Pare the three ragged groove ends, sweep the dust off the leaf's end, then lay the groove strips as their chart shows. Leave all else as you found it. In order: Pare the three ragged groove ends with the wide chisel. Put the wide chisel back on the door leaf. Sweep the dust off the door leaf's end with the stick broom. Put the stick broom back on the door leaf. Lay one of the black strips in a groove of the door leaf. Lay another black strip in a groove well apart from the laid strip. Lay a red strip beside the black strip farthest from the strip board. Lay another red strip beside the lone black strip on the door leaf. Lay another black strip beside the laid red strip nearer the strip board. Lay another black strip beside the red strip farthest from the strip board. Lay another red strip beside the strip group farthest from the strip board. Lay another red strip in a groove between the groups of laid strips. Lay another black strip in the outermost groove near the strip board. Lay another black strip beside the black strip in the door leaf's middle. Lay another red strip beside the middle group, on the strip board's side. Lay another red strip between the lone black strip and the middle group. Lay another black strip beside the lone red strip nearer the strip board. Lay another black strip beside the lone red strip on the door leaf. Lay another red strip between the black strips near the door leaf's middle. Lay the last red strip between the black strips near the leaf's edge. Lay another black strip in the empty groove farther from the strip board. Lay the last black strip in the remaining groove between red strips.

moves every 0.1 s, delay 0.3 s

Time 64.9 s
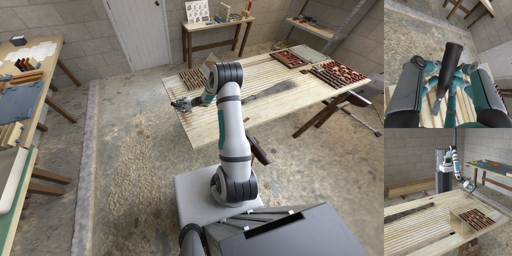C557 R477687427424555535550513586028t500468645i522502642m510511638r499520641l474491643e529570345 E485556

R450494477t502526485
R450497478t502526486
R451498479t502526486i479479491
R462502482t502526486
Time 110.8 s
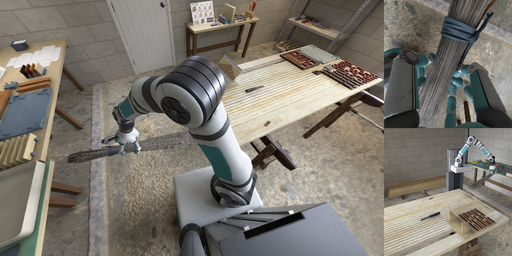C557 R411664329471595489518516597042t500449646i520502641m510511638r498521641l447476647e501541294 E485556

R551499523
R551500524
R551500524
R551500524
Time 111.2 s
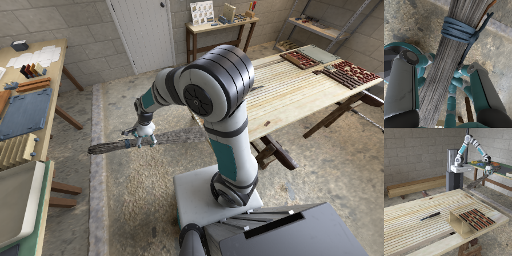C557 R431662338471595489518517597042t500449646i520502641m510511638r498521641l447476647e511537295 E485556

R552499524
R552499524
R551500524
R551500524
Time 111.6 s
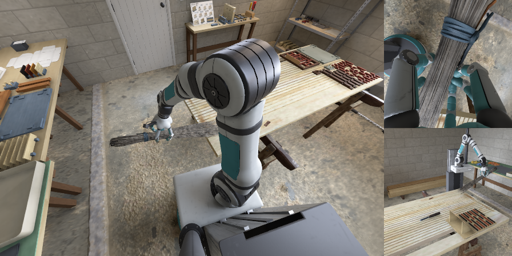C557 R455663350470595489518517597042t500449646i520502641m510511638r498521641l447476647e519536296 E485556

R551500524
R551499524
R552500524
R552500524
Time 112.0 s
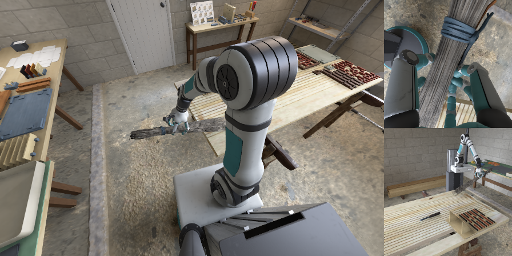C557 R475663359471595489518517597042t500449646i520502641m510511638r498521641l447476647e525535298 E485556

R551500524
R551499524
R552500524
R552500525501500499500
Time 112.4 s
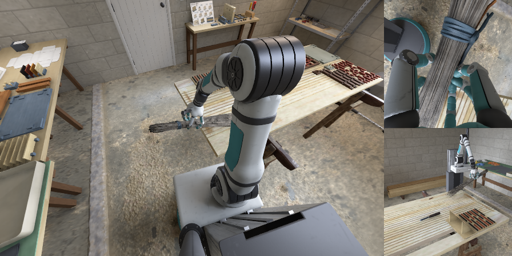C557 R499664371471595489518517597042t500449646i520502641m510511638r498521641l447476647e531536303 E485556

R551500525
R549502524
R544506521
R537510517
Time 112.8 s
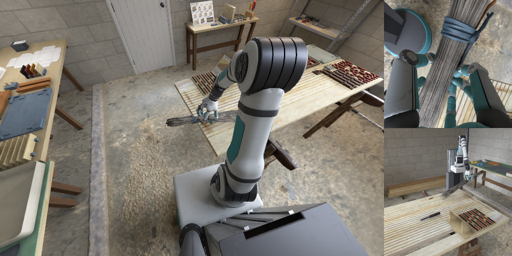C557 R521664381470595489518517597042t500449646i520502641m510511638r498521641l447476647e537539310 E485556

R524510511
R513508505
R505503501
hold
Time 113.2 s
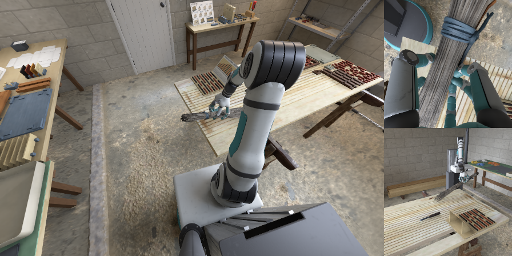C557 R538666389470595489518517597042t500449646i520502641m510511638r498521641l446476647e544544318 E485556

hold
hold
hold
R499499500
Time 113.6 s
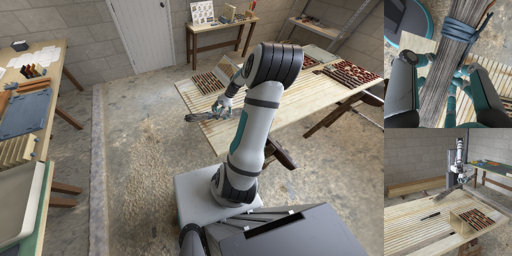C557 R544669392471595489518516597042t500449646i520502641m510511638r498521641l447476647e546546320 E485556

hold
hold
R500498499
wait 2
R499502498
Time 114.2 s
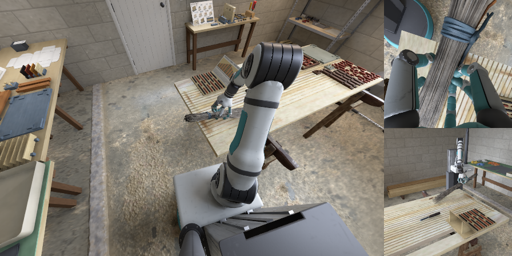C557 R543670392471595489518516597042t500449646i520502641m510511638r498521641l447476647e546546321 E485556

R498506498
R495514497
R492521495
R486524492
R480521490
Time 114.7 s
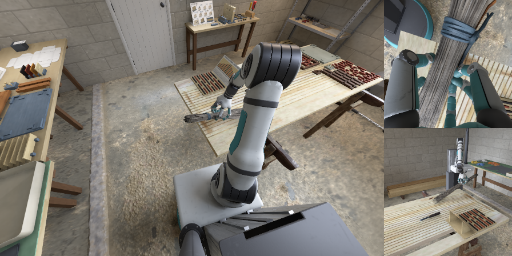C557 R542672392471595489518516597042t500449646i520502641m510511638r498521641l446476647e546547321 E485556

R470514485
R460506480
R454500477
R451498476
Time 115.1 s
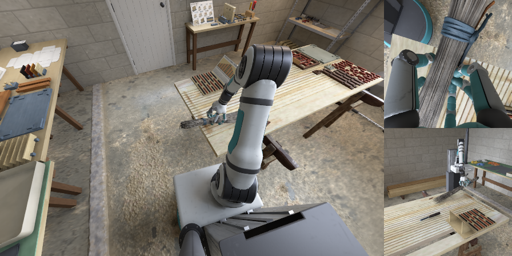C557 R535682388472595489518516597042t500449646i520502641m510511638r498521641l446476646e544549325 E485556

R450498476
R450498476
R451498476
R451498476
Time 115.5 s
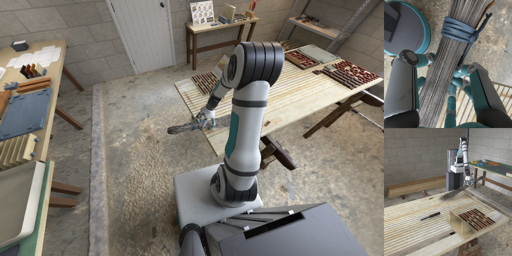C557 R515683379473596490518515597042t500449646i520502641m510511638r498521641l446476646e536545321 E485556

R451498476
R451498476
R451497477
R451497477
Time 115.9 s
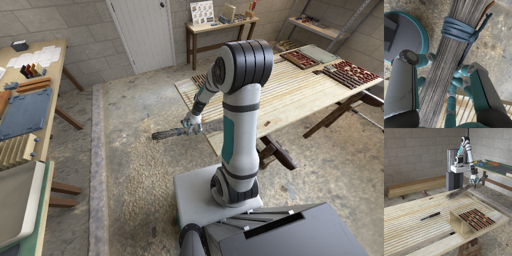C557 R493683369473596490518515597042t500449646i520502641m510511638r498521641l446476646e526543315 E485556

R451498476
R451498476
R451497477
R451497477
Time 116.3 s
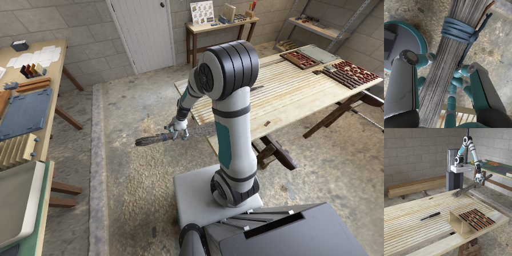C557 R471683359473596490518515597042t500449646i520502641m510511638r498521641l446476646e518542311 E485556

R451498477
R451498477
R451497477
R451497477
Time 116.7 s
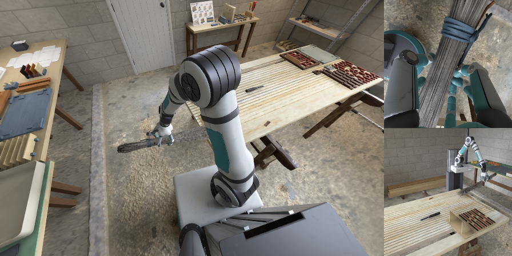C557 R449683349473596490518515597042t500449646i520502641m510511638r498521641l446476646e508543307 E485556

R452497477
R453495478
R459486481
R467476484
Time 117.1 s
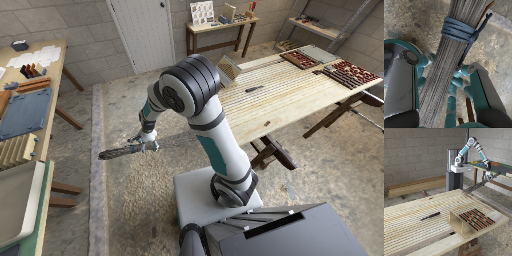C557 R427682339473596490518515597042t500449646i520502641m510511638r498521641l446476646e499546304 E485556

R477465489
R486459493
R493468496
R498486498
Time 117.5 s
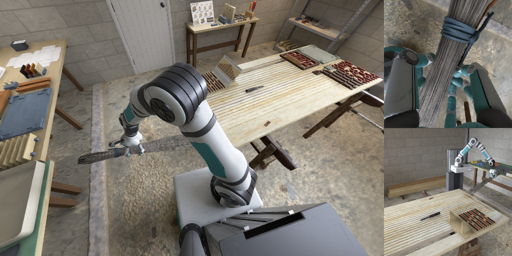C557 R410676332472595490518516597042t500449646i520502641m510511638r498521641l446476647e493547299 E485556

hold
R502499500
hold
hold
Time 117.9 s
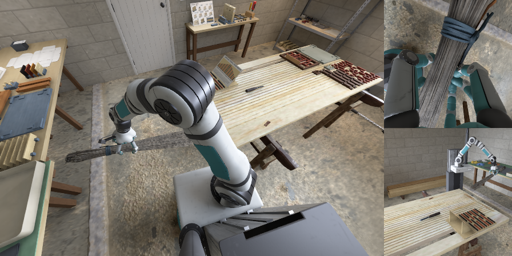C557 R407666331471595490518516597042t500449646i520502641m510511638r498521641l446476647e495544296 E485556

hold
R502498499
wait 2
R513491506
R525485513
R537488520
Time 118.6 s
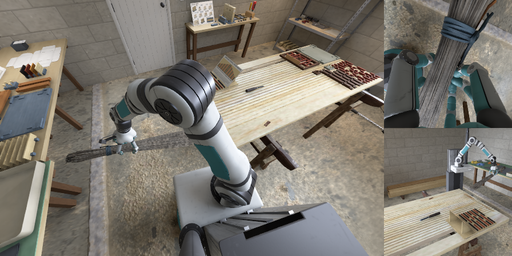C557 R407666331471595490518516597042t500449646i520502641m510511638r498521641l446476647e496544296 E485556

R545496524
R548499526
R549499527
R549500527
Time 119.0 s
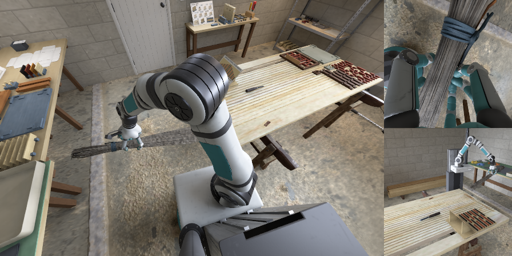C557 R416662336471595490518516597042t500449646i520502641m510511638r498521641l446476647e502541296 E485556

R549500527
R549499526
R550499526
R550500527
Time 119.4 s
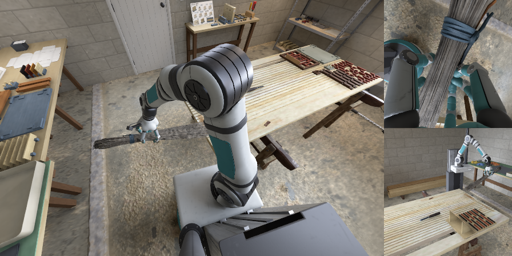C557 R434662346470595489518516597042t500449646i520502641m510511638r498521641l446476647e511538298 E485556

R549500527
R549499527
R549499527
R549499527
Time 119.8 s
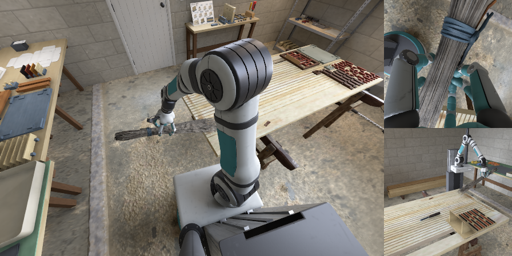C557 R458663359470595489518516597042t500449646i520502641m510511638r498521641l446476647e518537300 E485556

R549500528
R549500527
R549500527
R549499527
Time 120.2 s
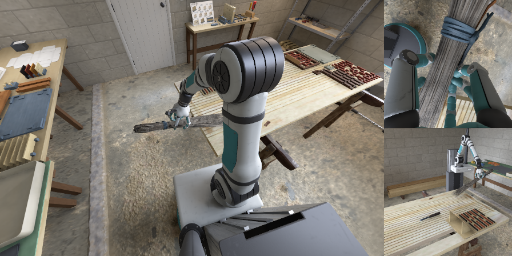C557 R479663371470595489518516597042t500449646i520502641m510511638r498521641l446476647e524538304 E485556

R549500527
R549500527
R549500527
R549499527
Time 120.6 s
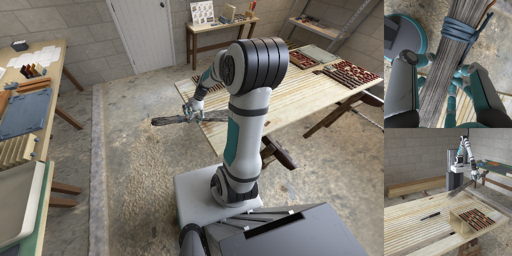C557 R500664382471595489518517597042t500449646i520502641m510511638r498521641l446476647e531540311 E485556

R548500526
R544505523
R537510519
R525510513
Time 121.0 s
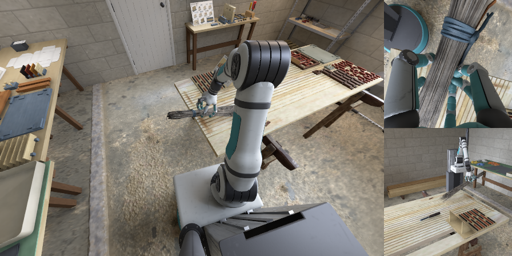C557 R521664394471595489518517597042t500449646i520502641m510511638r498521641l446476647e538544319 E485556

R514508507
R505504502
hold
hold
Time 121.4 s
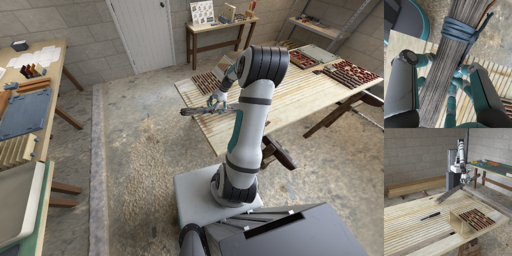C557 R537668402471595489518517597042t500449646i520502641m510511638r498521641l446476647e544550326 E485556

hold
hold
hold
hold
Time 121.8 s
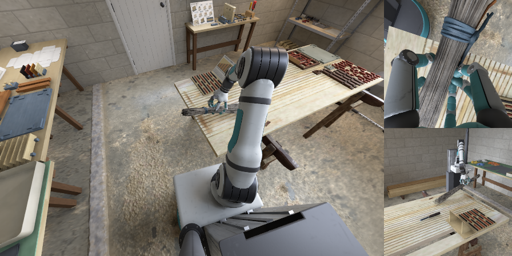C557 R538670403471595489518516597042t500449646i520502641m510511638r498521641l446476647e545551327 E485556

R499498499
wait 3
R499503498
R497509497
R494517496
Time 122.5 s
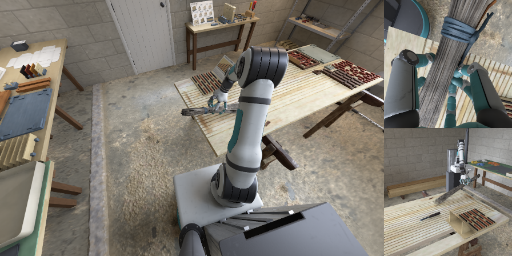C557 R538670403471595489518516597042t500449646i520502641m510511638r498521641l446476647e544551327 E485556

R491522495
R485523492
R478520488
R467511483
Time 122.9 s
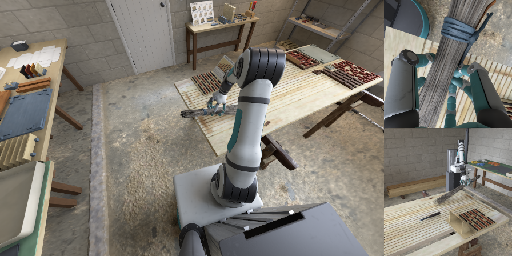C557 R537674403471595489518516597042t500449646i520502641m510511638r498521641l446476646e544552329 E485556

R457503479
R452499477
R451499476
R451498476
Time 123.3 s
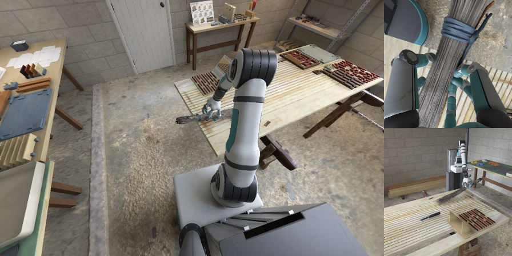C557 R527683398472595490518516597042t500449646i520502641m510511638r498521641l446476646e540553330 E485556

R450498476
R450498476
R451498476
R452498476
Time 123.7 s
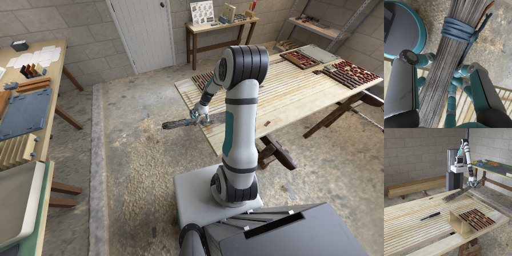C557 R505683388473596490518515597042t500449646i520502641m510511638r498521641l446476646e530549325 E485556

R451498476
R451497477
R451497476
R452498477
